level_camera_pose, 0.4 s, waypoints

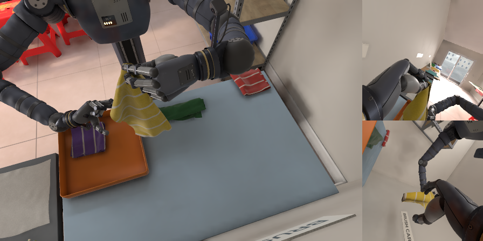R -255 629 320, 81 -15 -56, 49 -34 80, 70, tips 15 4 124, 24 89 125, 7 89 125, -10 40 66, -22 39 60. L -115 335 285, -92 29 27, 37 38 85, 0, tips 14 -39 125, 24 -50 126, 5 -50 127, -10 -43 56, -22 -42 51. Base. Camera 847, -3 89 45, 100 3 0
R436657330581485444549466580070t500500500i500500500m500500500r500500500l500500500 L471584321408529527537538585000t500500500i500500500m500500500r500500500l500500500 B500500500

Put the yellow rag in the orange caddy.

R439657331586477454547500588070t500498500i500502500m500502500r500500499 Lt503481493i497508497m500510495r499500500
